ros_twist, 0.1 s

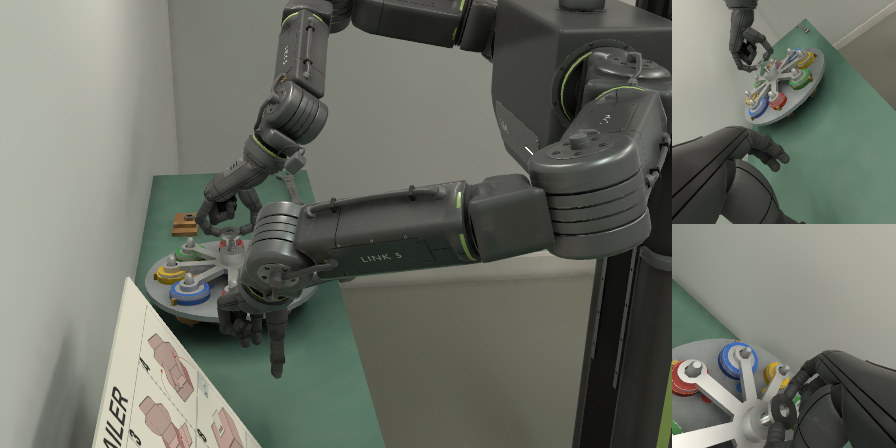R 539 -1 901, 0 0 -100, 100 0 0, 15, tips 14 20 91, 15 57 92, 5 38 54, -9 35 49, -18 34 44. L 507 282 878, 0 0 -100, -34 94 0, 62, tips 13 -2 105, 20 -77 106, 5 -77 105, -9 -34 55, -18 -33 50. Base. Camera 539 1175 1419, -12 -91 -39, -99 13 1

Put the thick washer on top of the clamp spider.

right_twist: {linear: {x: 0.000, y: 0.002, z: -0.019}, angular: {x: 0.00, y: 0.00, z: 0.00}}
right_gripper: {position: 0.000}
right_thumb: {thumb_x: 0.000, thumb_y: 0.000, thumb_z: 0.000}
right_index: {index_x: 0.000, index_y: 0.000, index_z: 0.000}
right_middle: {middle_x: 0.000, middle_y: 0.000, middle_z: 0.000}
right_ring: {ring_x: 0.000, ring_y: 0.000, ring_z: 0.000}
right_little: {little_x: 0.000, little_y: 0.000, little_z: 0.000}
left_twist: {linear: {x: 0.000, y: 0.000, z: 0.000}, angular: {x: 0.00, y: 0.00, z: 0.00}}
left_gripper: {position: 0.063}
left_thumb: {thumb_x: 0.000, thumb_y: 0.000, thumb_z: 0.000}
left_index: {index_x: 0.000, index_y: 0.000, index_z: 0.000}
left_middle: {middle_x: 0.000, middle_y: 0.000, middle_z: 0.000}
left_ring: {ring_x: 0.000, ring_y: 0.000, ring_z: 0.000}
left_little: {little_x: 0.000, little_y: 0.000, little_z: 0.000}
cmd_vel: {linear: {x: 0.000, y: 0.000}, angular: {z: 0.00}}
